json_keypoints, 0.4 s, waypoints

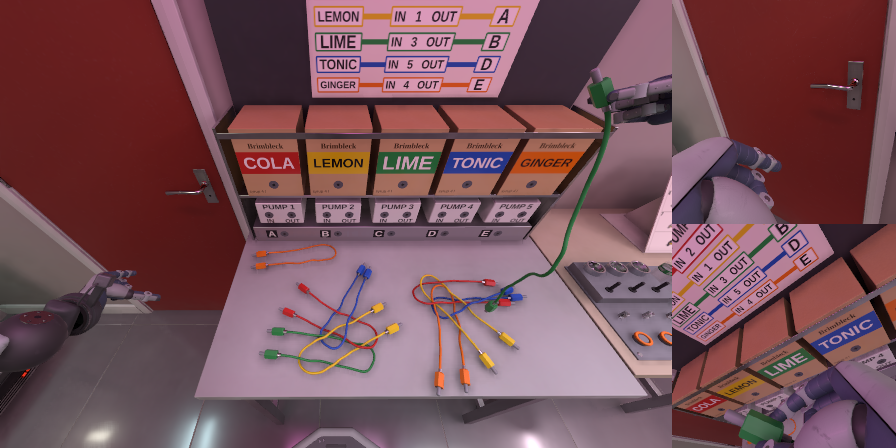R 457 -334 545, 5 99 -15, 83 -13 -54, 6, tips 11 27 104, 14 52 105, 5 38 52, -9 36 47. L 407 407 193, 53 -37 -77, -58 -82 0, 61, tips 13 11 103, 13 -89 104, 5 -37 63, -9 -34 56. Base. Head 0 45. Camera 134 0 648, 71 0 -71, 0 -100 0
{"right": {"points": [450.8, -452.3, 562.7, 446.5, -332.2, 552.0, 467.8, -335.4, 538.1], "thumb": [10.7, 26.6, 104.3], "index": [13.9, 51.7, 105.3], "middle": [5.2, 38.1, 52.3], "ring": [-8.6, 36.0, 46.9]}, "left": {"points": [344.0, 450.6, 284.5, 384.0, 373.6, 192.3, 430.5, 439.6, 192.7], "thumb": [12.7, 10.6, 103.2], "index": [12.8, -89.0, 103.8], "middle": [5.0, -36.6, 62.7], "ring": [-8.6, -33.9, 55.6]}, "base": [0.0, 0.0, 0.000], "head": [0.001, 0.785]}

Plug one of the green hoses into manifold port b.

{"right": {"points": [450.9, -452.3, 562.8, 449.0, -332.5, 550.5, 465.6, -335.1, 539.6], "thumb": [13.9, 41.5, 99.4], "index": [15.8, 36.2, 99.4]}, "left": {"points": [344.2, 450.6, 284.5, 384.1, 373.4, 192.3, 430.7, 439.7, 192.7], "thumb": [12.6, 10.3, 103.3], "index": [13.1, -89.1, 104.2], "middle": [5.1, -36.5, 62.8], "ring": [-8.6, -33.5, 56.0]}}
